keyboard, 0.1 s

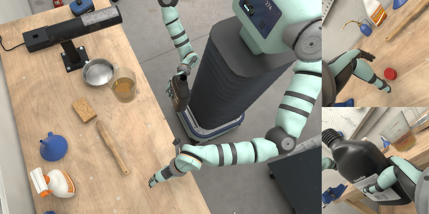R 104 930 443, 21 0 -98, -98 2 -21, 51, tips 12 4 105, 18 66 105, 4 67 105. L 28 920 89, 0 100 0, 85 0 53, 81, tips 13 10 103, 18 -89 104, 3 -90 105. Camera 1875, 2 93 38, 100 -3 0

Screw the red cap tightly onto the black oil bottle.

R> x15 L> f9 w1 x12 thumb 0 -5 0 index 0 5 0 middle 0 6 0
